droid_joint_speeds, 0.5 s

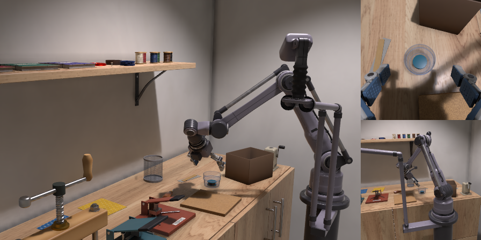R joints -26 31 127 -36 108 -67, 432 65 90, -2 -64 -77, -100 4 0, 106. Camera -240 1433 566, 50 -84 -19, -86 -51 2

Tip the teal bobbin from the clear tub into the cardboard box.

[0.01, 0.04, 0.09, -0.03, -0.02, -0.05, 0.00]
